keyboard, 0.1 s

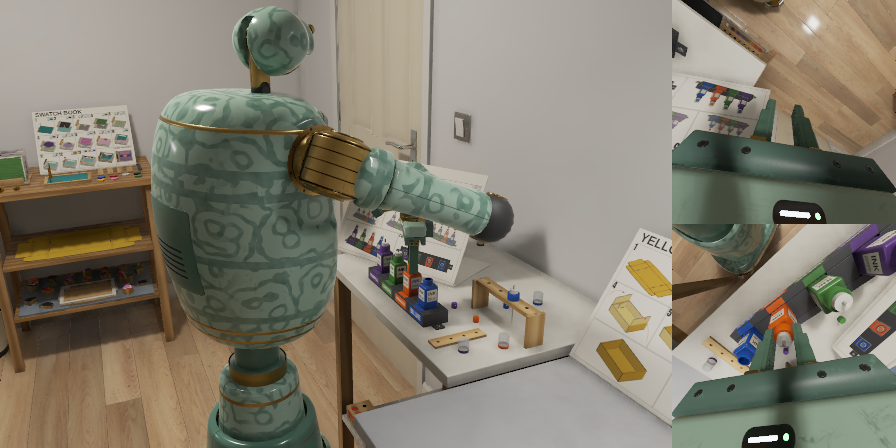R 166 588 1362, 0 100 1, 3 -1 100, 25. L -75 514 1732, 1 100 -1, -70 1 72, 24. Base. Camera 691, -1 33 94, 100 3 0

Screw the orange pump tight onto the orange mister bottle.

R> z10
